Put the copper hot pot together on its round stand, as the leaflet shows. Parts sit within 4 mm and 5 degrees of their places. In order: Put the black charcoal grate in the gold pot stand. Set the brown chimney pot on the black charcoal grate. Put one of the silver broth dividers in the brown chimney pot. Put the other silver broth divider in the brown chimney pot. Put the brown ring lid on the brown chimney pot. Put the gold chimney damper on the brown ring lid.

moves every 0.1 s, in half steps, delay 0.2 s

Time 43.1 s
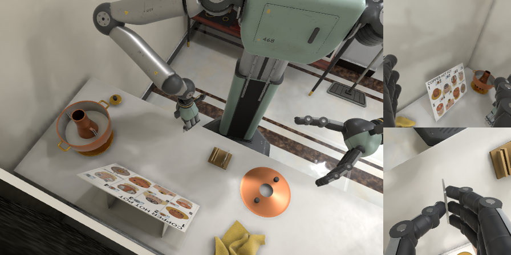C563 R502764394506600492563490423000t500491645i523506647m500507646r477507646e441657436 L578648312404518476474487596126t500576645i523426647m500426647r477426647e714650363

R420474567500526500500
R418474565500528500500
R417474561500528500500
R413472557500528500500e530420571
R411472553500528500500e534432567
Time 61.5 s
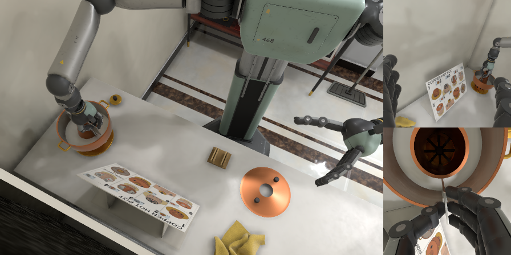C563 R412749378504600506556492583000t500490645i523506647m500506646r477506647e439642430 L578648312404518476474487596126t500576645i523426647m500426647r477426647e714650363

R502510502
hold
hold
hold
hold
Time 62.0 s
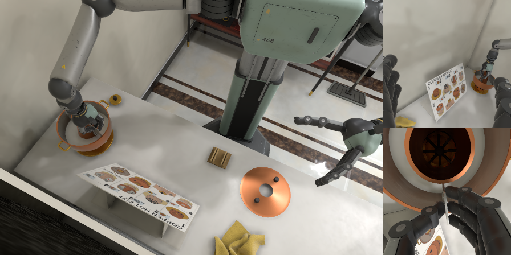C563 R411752377505600506556492583000t500490645i523506647m500506646r477506647e439643429 L578648312404518476474487596126t500576645i523426647m500426647r477426647e714650363

hold
R502496504
hold
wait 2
R502512502
R502526502
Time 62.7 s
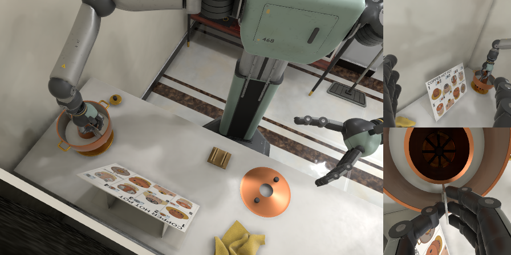C563 R411752378505600506556492583000t500490645i523506647m500506646r477506647e439642430 L578648312404518476474487596126t500576645i523426647m500426647r477426647e714650363

R502536502
R502538502
R502532502
R502520502
R502512502
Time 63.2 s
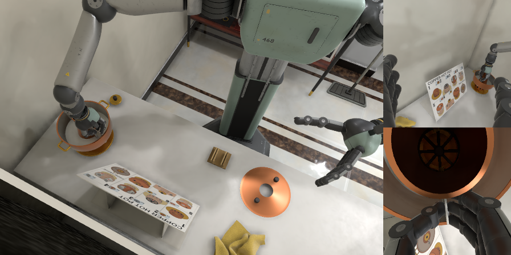C563 R412761378505600507556492583000t500490645i523506647m500506646r477506647e439645425 L578648312404518476474487596126t500576645i523426647m500426647r477426647e714650363

hold
R502500504t500511495i500493497m500495497r500490495
hold
hold
Rt500509496i500495498m500497499r500493497
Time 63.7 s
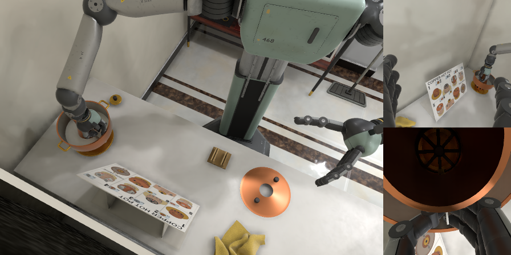C563 R412763378504600506556492583000t500490645i523506647m500506646r477506647e440646425 L578648312404518476474487596126t500576645i523426647m500426647r477426647e714650363

R500496502t500503499i500498499m500499500r500498499
Rt500499500i500501500m500501500r500501500
R502494502
R502480502t500499500i500501500m500501500r500501500
R502462502m500501500
R502446500t500497500i500503500m500503500r500503500
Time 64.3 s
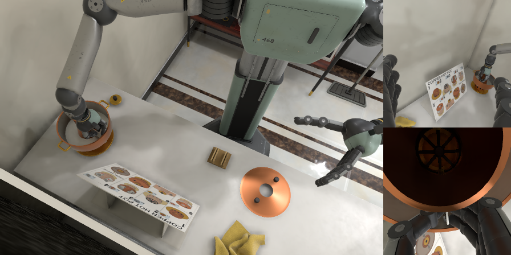C563 R412762378504600507556492582002t500488645i523507647m500507646r477507647e439646425 L578648312404518476474487596126t500576645i523426647m500426647r477426647e714650363

R504440500t500494500i500508500m500507500r500508500
R504448500t500490500i500511500m500510501r500511500
R502460502t500490500i500511500m500510501r500511500
R502478502t500494500
Rm500504500
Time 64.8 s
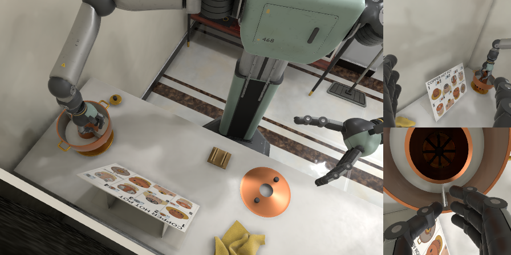C563 R411749378504600506556492583016t500482645i523516647m500515646r477516647e439642431 L578648312404518476474487596126t500576645i523426647m500426647r477426647e714650363

hold
hold
hold
hold
Li500495498r500495498
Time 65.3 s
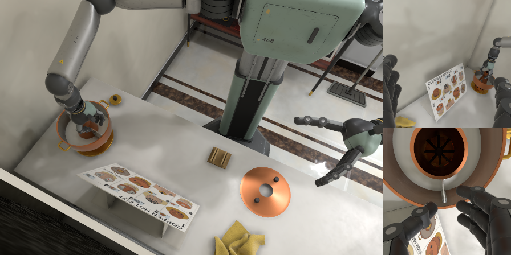C563 R411748378504600506556492583026t500477645i523521647m500521647r477521647e439642431 L578648312404518476474487596126t500576645i523426647m500426647r477426647e714650363

Li500487494r500487494
Li500481490r500481490
Li500485491r500485491
Li500487491r500487491
Li500488491r500488491
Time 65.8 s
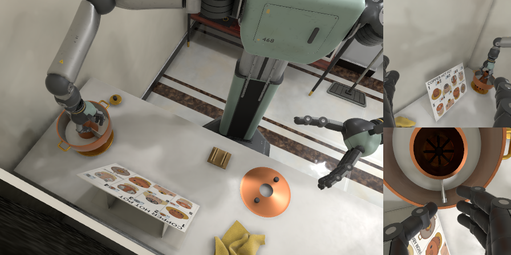C563 R411748378504600506556492583026t500477645i523521647m500521647r477521647e439642431 L578648312404518476474487596126t500576645i523411640m500426647r477411640e714650363

hold
hold
hold
Ri500501500m500501500
Rt500492503i500512503m500508502r500512503
